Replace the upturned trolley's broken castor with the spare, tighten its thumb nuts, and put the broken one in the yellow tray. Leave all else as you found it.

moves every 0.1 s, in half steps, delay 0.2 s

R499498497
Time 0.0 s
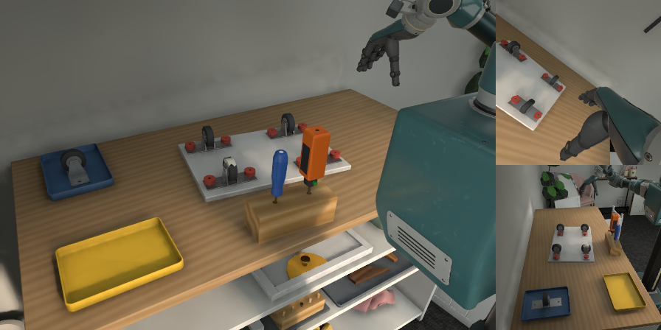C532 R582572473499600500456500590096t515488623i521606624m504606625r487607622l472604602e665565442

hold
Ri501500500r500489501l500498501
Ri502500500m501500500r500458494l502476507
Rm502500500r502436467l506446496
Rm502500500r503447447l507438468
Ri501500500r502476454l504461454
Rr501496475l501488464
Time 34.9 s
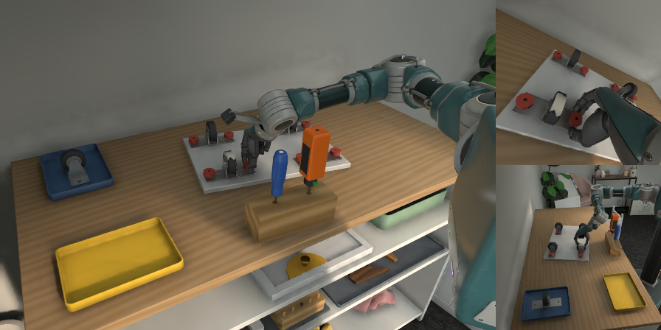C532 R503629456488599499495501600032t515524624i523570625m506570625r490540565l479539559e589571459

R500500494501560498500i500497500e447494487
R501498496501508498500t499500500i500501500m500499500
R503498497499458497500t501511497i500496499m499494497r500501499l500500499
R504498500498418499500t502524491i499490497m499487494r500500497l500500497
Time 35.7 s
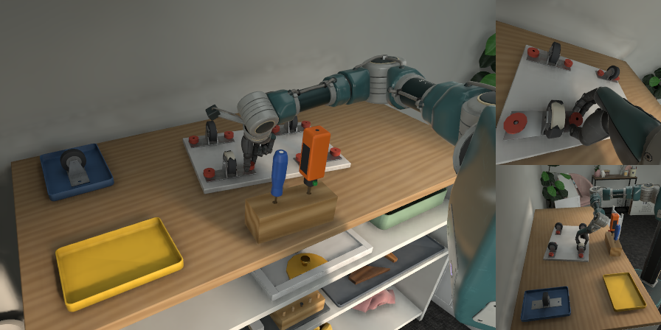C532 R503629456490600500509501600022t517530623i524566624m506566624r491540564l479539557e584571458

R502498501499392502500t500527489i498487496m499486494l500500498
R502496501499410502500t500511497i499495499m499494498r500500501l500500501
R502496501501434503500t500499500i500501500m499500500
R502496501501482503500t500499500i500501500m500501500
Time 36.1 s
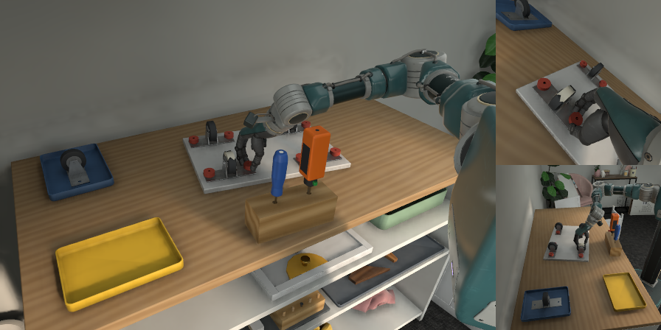C532 R504629456493599493432501574021t517530624i524566624m507566625r491540561l479540555e605568459

R501498498500532500500t499498500i500502500m500502500
R501498496500574500500i500502500m500502500
R500500496500598500500t499498500m500502500e433512505
R498498495502612501500m500501500
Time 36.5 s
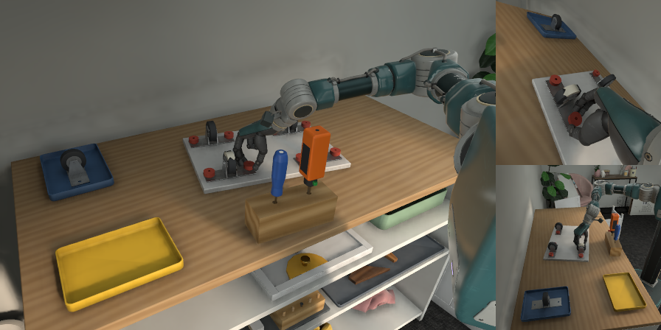C532 R504629456494599492421500562026t518527624i524568625m506568625r491540562l479539556e608567458

R498498495503616499500
R498498495503618499500t500498500i499499500r500500501l500500501
R498498495501616498500t498500500i499500500m500499500r499500504l500500503e389520481
R500498496501598498500t498503500i500497500m500496500
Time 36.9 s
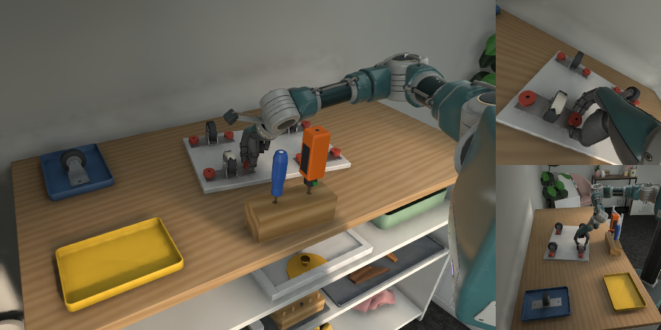C532 R503628456489599498488501599029t517526624i524570625m506570625r491540562l479539556e591571459

R499498497501572498500e439502484
R501500496501512498500m500496500
R503498497501448498500t500504499i499500500m500498499e538478513
R505498498500406500500t502524492i498490497m500488495r500501498l500500498
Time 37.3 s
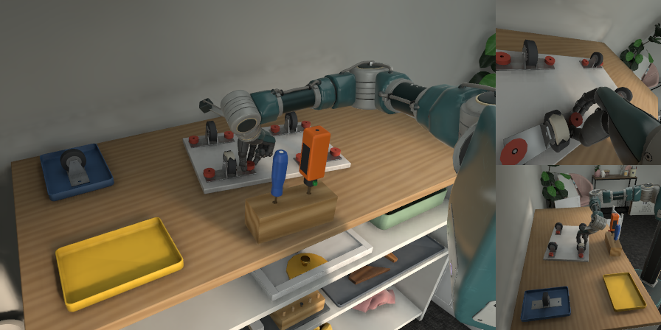C532 R503629456491599506556501583026t515527624i524568625m506568625r490540566l479539559e572574455

R504498500498390499500t505541480i497481493m499480490r500500497
R502498501498384499500t505541479i498480493m499480491l501500497
R502498501500382500500t504539481r500500497
R502498501499388502500t503536483i498482494m500482493r500500497l501501498
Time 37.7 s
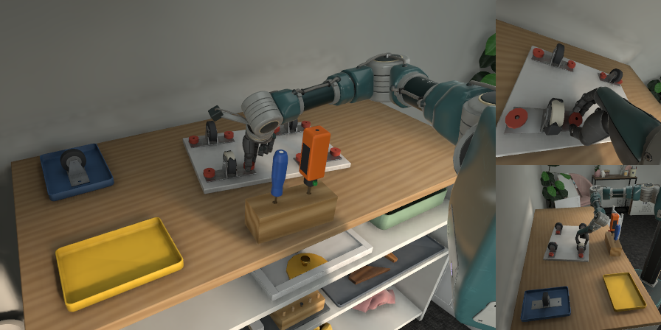C532 R503629456490599500503500600021t516530624i523566624m506566624r490540564l478539558e586570458

R501498503499398502500t501531486i497485495m501485494l501500498
R501498503499416502500t500518494i498492498m501491497r500500499l500500499
R502498501499444502500t500502500i500499500m500499500r500500501l500499501
R500498500499470502500t500499500i501500500m499500500r500500502
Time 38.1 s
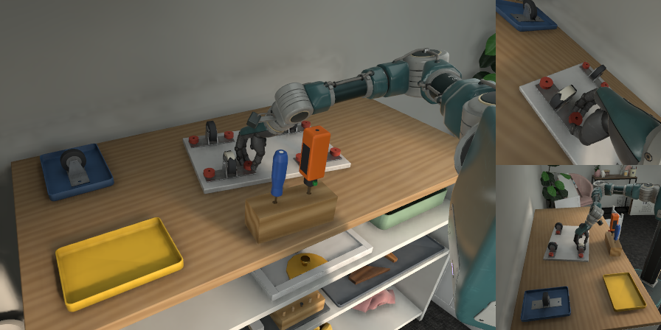C532 R504629456494600492429501570020t517531623i524566624m505565624r490540561l479540555e606567459

Rt500499500i501501500m499501500
Rt500499499i500502499m500502499
Ri500503500m500503500
Rt499499500m500503500
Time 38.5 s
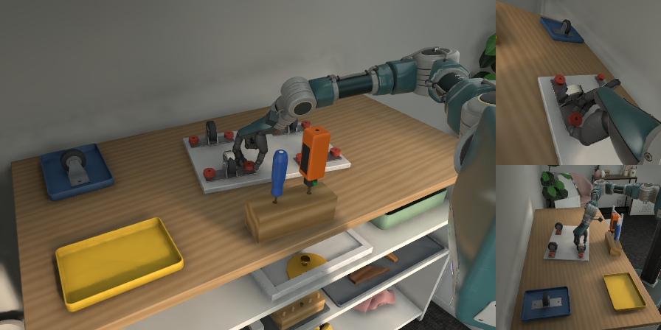C532 R504628456495599491412500548024t517528624i524567625m505566625r490540563l479539556e610566458

R501498498500510500500t499499500i500501500m500501500
R501498496500534500500i500498500m500499500
R502498494500560500500
R500498494502588501500t499498500i500499500m501500500r500500501l500500501
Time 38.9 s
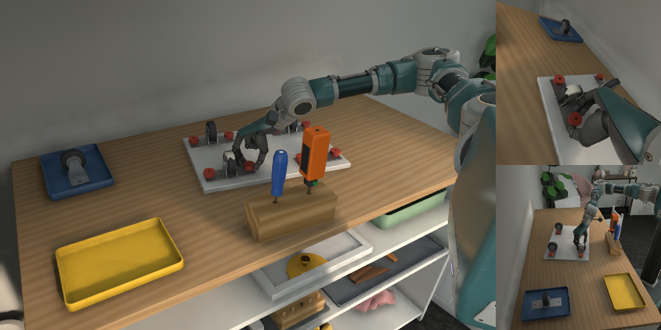C532 R504628457495599491414500550029t517526624i524570625m505570625r490540563l479539556e610566458

R498500495502606501500
R498500495503614499500i499500500r500500501l500500501
R498498495501618498500i499501501m500501501r500500502l500500502e386520493
R498498495501618498500t499499501
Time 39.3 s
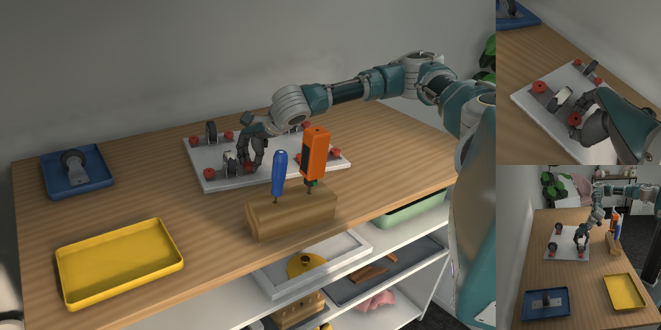C532 R504629456490599495457500590029t516525624i524568625m506569625r490540563l478539557e599570459

R498498495503608499500t499503501i500498501m500497501r500501502e396516480
R500500496501586496500i500496500m501495500
R501496498501550498500t500503499i500498499m501498499e455494488
R501498496501498498500t501515496i499493498m500492497r500500498l501500499
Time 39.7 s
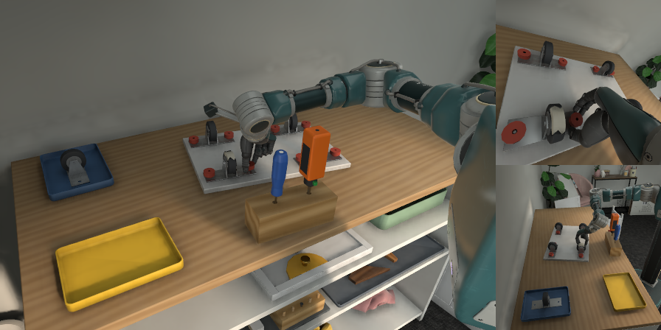C532 R503629456489599504539501592030t515524624i523569626m506569626r490540565l478539559e577574456

R503498497500448500500t502518494i499492497m499492496r500500497l501501497
R505498498498410499500t502520494i499491498m499490496
R504498500498390499500t502525491i499488496m500487495r500500497
R504498500500384500500t501529488i498486495m500486494r500500497l500500498
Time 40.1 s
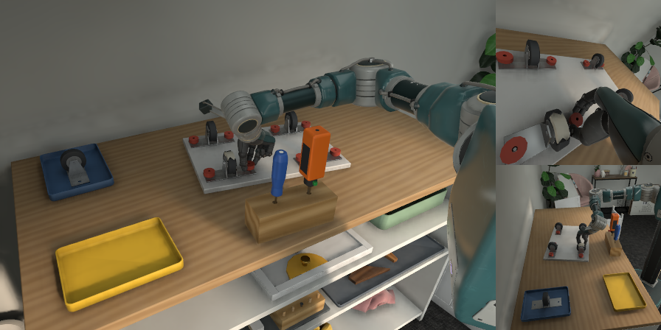C532 R503629456490599505543500590023t516529624i523566625m506567625r490540564l479539558e575572456

R504498500500384500500t501531487i498485495m500485494l500500498
R504498500500388500500t501530487r500500497l500500498
R504498501499394502500t500521493i498490497m500490496
R502498501499414502500t500506498i499497499m500497499r500500501l500500501
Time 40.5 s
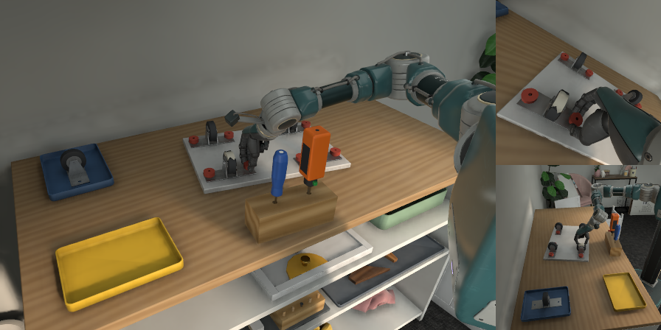C532 R503629456491599496463501593021t517530623i524565624m506566625r490540561l479540555e597569459

R502498501499444502500t500499500i500501500m500501500
R502498501499492502500t500498500i500501500m500501500
R503498499500540500500t499498500i500501500m500501500
R501498496502578501500i500501500m500502500
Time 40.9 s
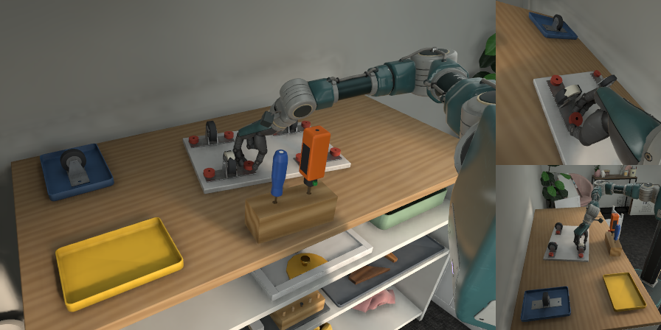C532 R504629456495599491416500554023t517529624i524567625m506567625r490540561l478540555e609567458

R500498496502602501500t500499500
R498498495502614501500t500499500m500501500
R498500495500618500500e387518496
R498500495501618498500i500499500m500499500
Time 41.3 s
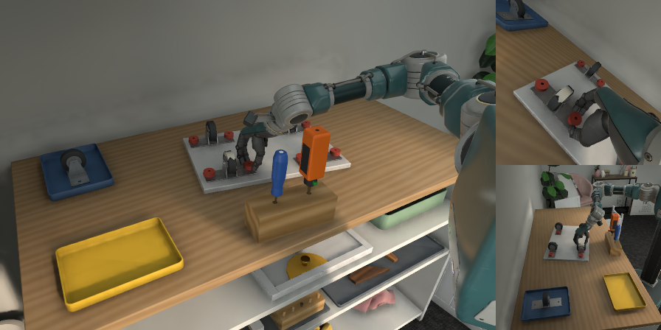C532 R504628456491599495451500587028t517526624i524568625m506569625r490540561l478540555e601569459

R497496497501614496500t498501501m500498501r500500505l501499504
R498498495501592498500t499508499i499497500m500496499r500500504e418518480
R500500496501560498500t502531489i498485496m499485494r500500501l500500501e445494487
R503498497501498498500t506548473i496475490m499475487r500500497l500500498
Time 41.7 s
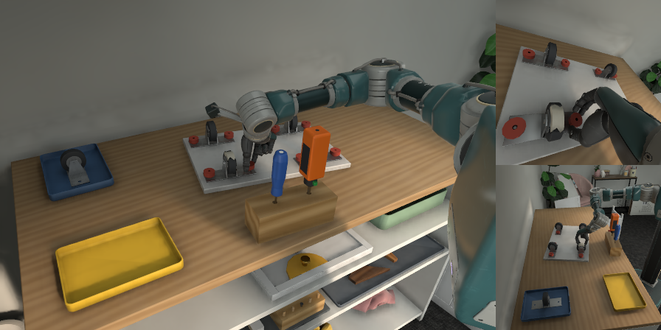C532 R503628456489599503535501594028t516526624i524568625m506569625r490540562l479540556e578574457

R505498498501438498500t506545474m499476488
R507498499498402499500t505540479i497478492m499478490r500500497l501501498e584474521
R506498500498388499500t502534484i499481494m499482493r500500497l501501498
R506498500500382500500t499530487i500484495m501485494l501501498
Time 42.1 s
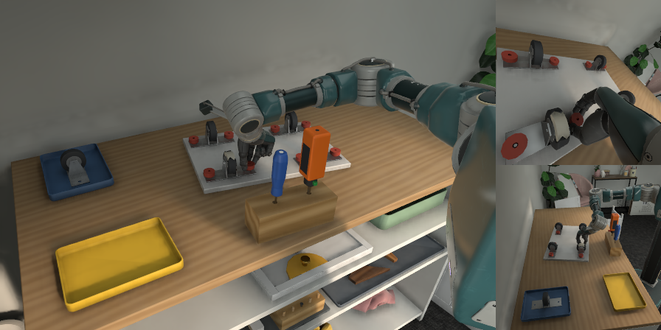C532 R503629456490599504538500592020t517531623i522565625m506567624r490540562l479539557e576572456

R504498500500382500500t495524491i499488496m502490496r500500497l500500498
R504498501500390500500t493516495i499493498m501493498l500500498
R504498501500398500500t493511497i498495499m500495499
R504498501499420502500t498505498i499498499m500497499
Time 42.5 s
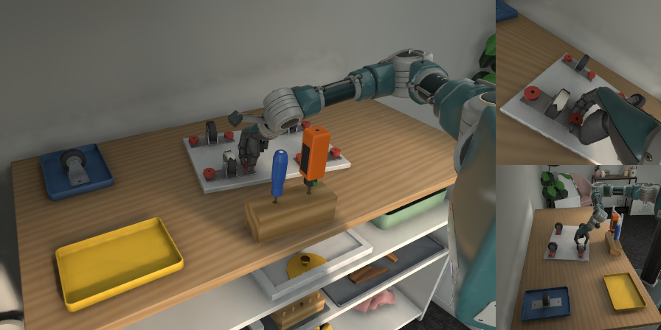C532 R503629456491599495457500590020t520531624i525564625m506566624r491540560l479540554e598568459

R503498503499450502500t503501500i500499500m500499500r500500501l500500501
R503498503501474503500t503500500i501500500m500499500
Rt501499500i500501500m500501500
Rt500499499i500502499m500502499
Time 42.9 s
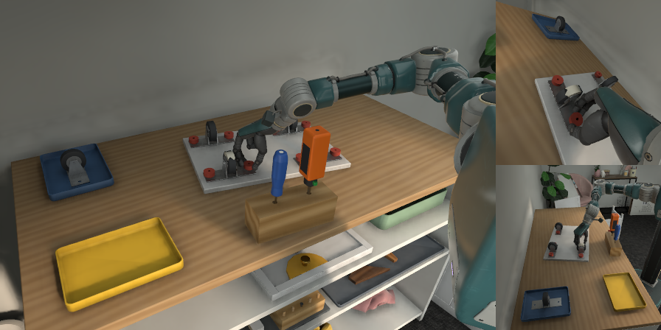C532 R504628456495599491415501552023t519529624i524566625m506567625r491540558l479540553e609566458

Rt499497499i500503499m500503499
Rt499497500i500503500m500503500
R501498496500514500500m500501500
R501498496500538500500t498497500r500500502l500500502
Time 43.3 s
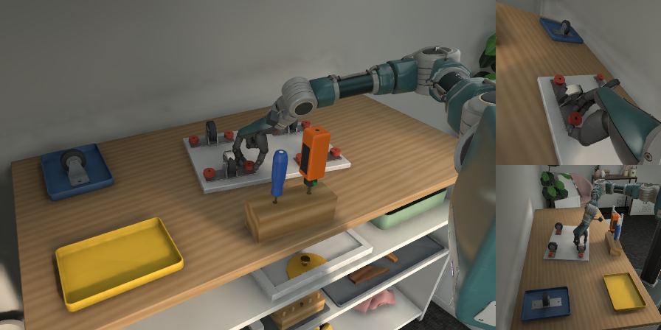C532 R504628457495599491412500548027t521527623i525569625m506569624r491540559l479540554e610566458

R500500494501566498500t497498500i499500500
R499500493501592498500t496499500
R498498495502608501500m500500501r500500502l500500502
R498498495502616501500t498500501
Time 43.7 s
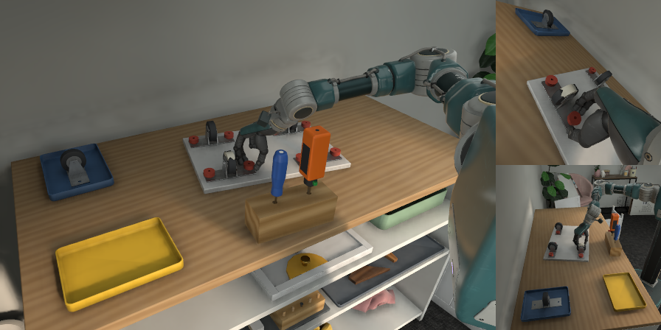C532 R504628457493599492429500570032t518524624i525571625m506570625r491540561l478540555e607567459

R498498495503618499500r499500502e389524492
R498498495501618498500r499500502l500500502
R498498495501604498500t500504500i500496500m501495500r500500503l501499502e401516479
R500500496501580498500t500505500r500500503l501499502e429508482
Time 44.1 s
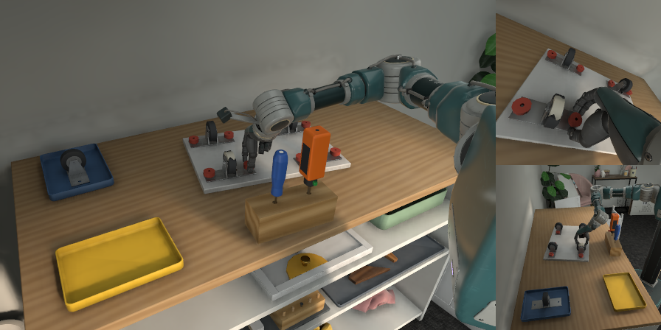C532 R503629456489599500504501600032t515523624i524571625m506570625r491540563l478540557e586572458

Re464488492
R501498496501488498500t500504499i499500500m500498499
R503498497501440498500t501515496i499495499m499492497r500501498l500500498
R505498498498406499500t502525491i498490497m499487494r500500497
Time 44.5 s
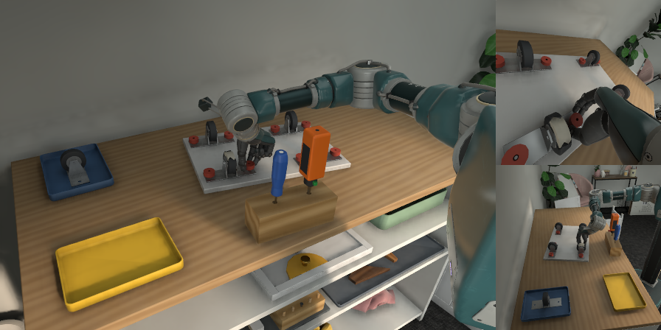C532 R503628456491599506557500582026t515526625i524567625m507568626r490540566l479539559e572573455

R504498500498388499500t501525491i499489497m499487494l501500497
R504498500500382500500t500525491m500487495r500500497l501500497
R504498500500384500500t499524491r500500497
R504498501500388500500t498522492i498492498r500500497l500500498
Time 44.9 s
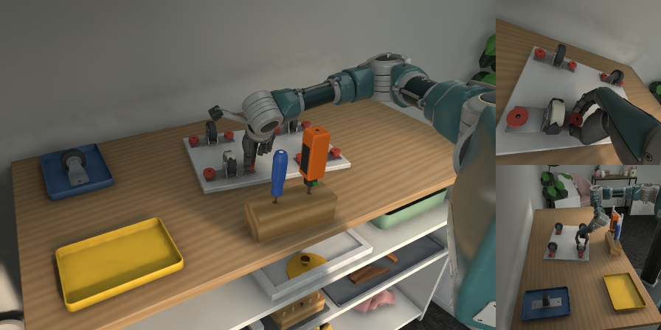C532 R503629456490599499500501600021t518529624i523565625m506566625r490540564l479539557e586570458

R504498501499398502500t499513496i499495498m499493497r500500499
R504498501499418502500t500502500i500499500m499498500r500500501l500500501
R503498503499454502500t500499500i501500500m499500500
R502498501499504502500t500498500i500501500m500501500r500500502
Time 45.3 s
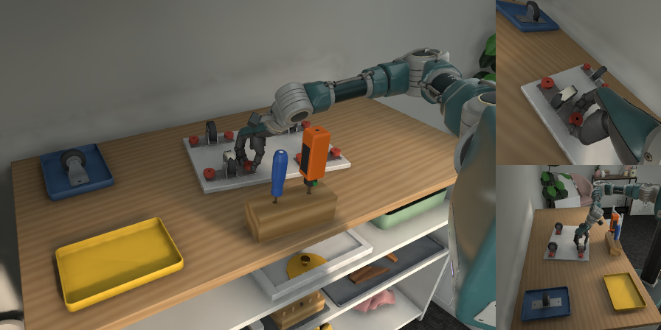C532 R503628456494600492427501569022t518530624i524566625m506567625r490540561l479539555e606567459

R503498497500550500500t499498500i500501500m500502500
R501498496500584500500t499498500i499502500m500503500
R500498496502604501500
R498498495502614501500
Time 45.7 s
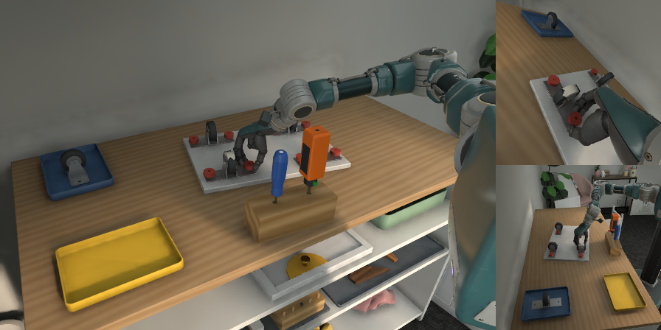C532 R504628456493599492425501567027t518527624i525569625m506568625r490540563l479539556e607567458

R496500494503618499500e386518495
R496500494501618498500t499499500i500499500r500500501l500500501
R498496495501610498500t497503500i500497500m501496500r500500503l500500503
R500498496501588498500i500496500m501495500l500500503e419512481
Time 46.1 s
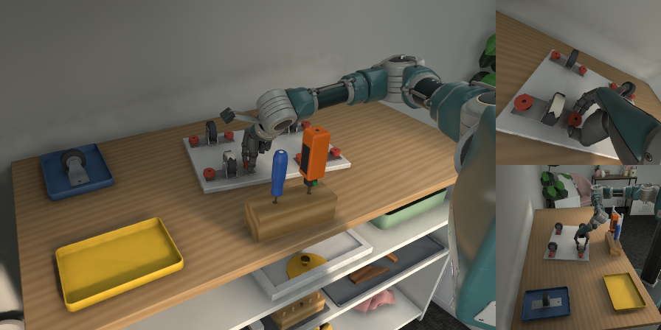C532 R504629456489599499497501600029t518525624i524569625m506570625r490540563l479539556e588571458

R501500496501550498500t499510498m500495498e455494488
R501498498501486498500t502525491i498490497m499489495r500501498l500500499
R503498497499428497500t504532487i498486495m499485493r500500497l501500497
R504498500498398499500t503528489m500486495
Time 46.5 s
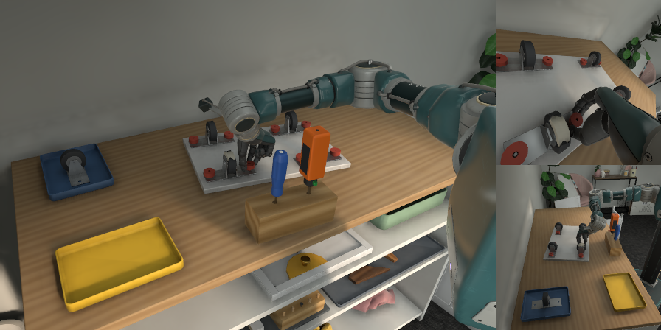C532 R503628456491599506556500583025t515527624i524566625m506568626r490540566l479539559e572573455

R506498500500386500500t502529489i498486496m500485495r500500497l501501497
R504498501499382502500t501528489i498487496m500487495r500500497
R504498501500384500500t501525491i498489497m500489496l500500498
R504498501500392500500t500520493i499491498m500491497r500500497l500500498
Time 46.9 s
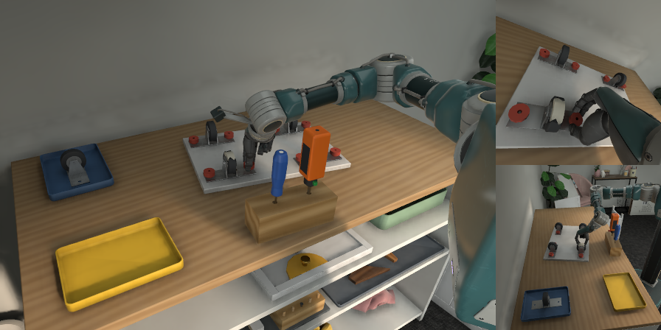C532 R503628456490599499494500600021t517530624i524565625m506566625r491540562l479539556e588570459

R504498501499402502500t499514496i499494499m500494498
R502498501499426502500t499506498i500497499m500497499r500500499l500501500
R502498501499456502500t500499500i500499500m500499500r500500502l500500501
R502498501499480502500i500500499m500501500r500500502
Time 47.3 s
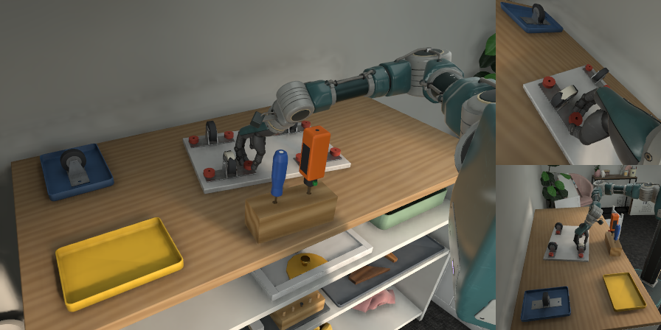C532 R504628456494600492424501565022t517530624i524566625m506566625r491540559l479540553e607567458

R502498501499492502500t499499500i499501500
Rt499498500i499502500m500502500
R501498498t499497500i500503500m500503500
R501498498500502500500
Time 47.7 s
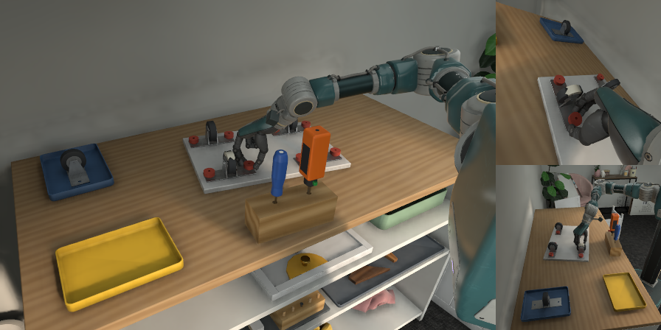C532 R504628456495599491412500548025t518528624i524568625m506568625r491540561l479540554e610566458

R501500496500520500500m500501500
R500500496500544500500t499498500i500499500r500500502l500500502
R500498494501572498500i500499500r499501503l500500503
R499498493501596498500t498498500m501500500r499501503
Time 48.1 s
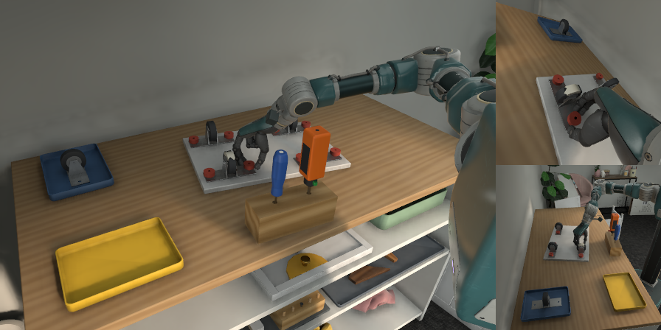C532 R504628457494599491415500553031t517525624i524571625m506570625r491540561l479540554e610566458

R498498495502612501500i500501500r499500503
R498500495503616499500r500500502l500500502e395524499
R498498495503618499500r500500502e385518490
R497496497503618499500t500501500m500499500l500499502
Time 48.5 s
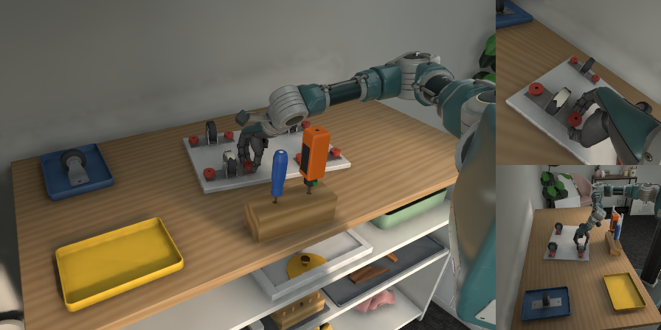C532 R504628456490599495465501594032t515523624i524570625m506570625r490540564l478540557e597570459

R498498495501600498500t500504500i500496500m500495500e407516480
R500500494501574498500e433500484
R501496496501528498500t500504500i500496500m500499500
R503498497501478498500t500506499m499496499e513486505
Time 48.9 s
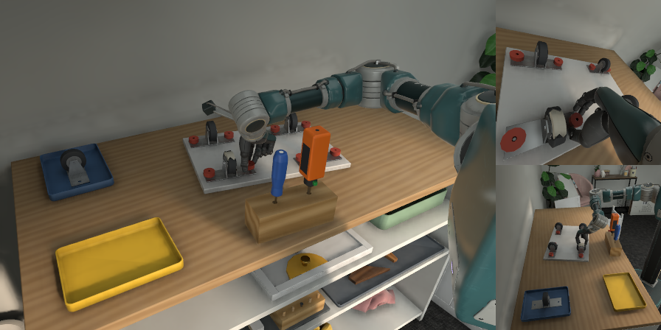C532 R503629456490599504545501589031t515524624i524570625m507569625r490540566l478539560e575574456

R503498499498432499500t502520494i499492498m499489496r500500497l501501498
R503498499498400499500t502522493i498490497m499487495
R504498500500386500500t501524491i498489496m500487494r500500497l501501497
R504498500500382500500t501524491r500500497l501500498
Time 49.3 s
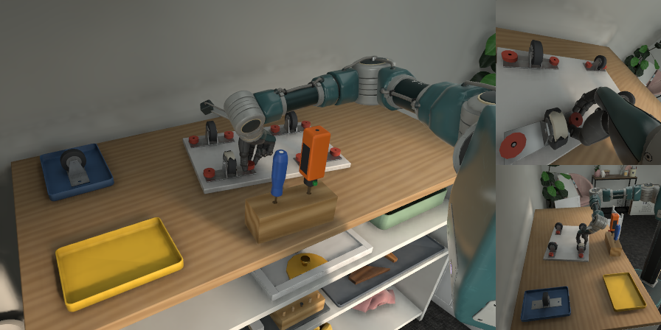C532 R503628456490599503537500593023t516528624i524566625m506567625r490540565l478539559e577571457

R504498500500386500500t500528489i498486496m500485494l501500498
R504498500499390502500t500530488i498485496m499484494r500500497l500500498
R504498501499402502500t499515495i499492498m500491497r500500499l500500499
R504498501499422502500t500499500i500500499m500499500r500500501l500500501
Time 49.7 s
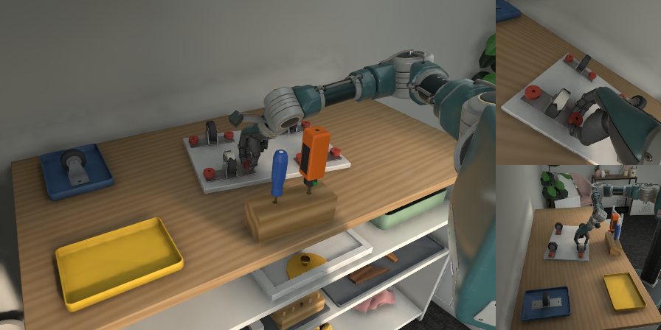C532 R503628456492600495455501589021t518530624i523566625m506566625r490540562l479540556e599568459

R502498501t500498500i500501500m501501500
R503498499501512503500t500498500i500501500m500501500
R501498496500558500500t499498500i500501500m500502500
R500498496500590500500
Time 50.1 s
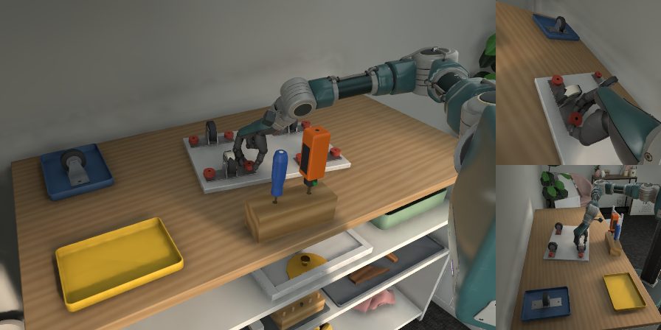C532 R504628456495599491415500553025t518528624i523567625m506567625r490540562l479540556e609566458

R500498496502608501500m500501499
R500500496502616501500
R498500495501618498500e386520493
R497498497501618498500
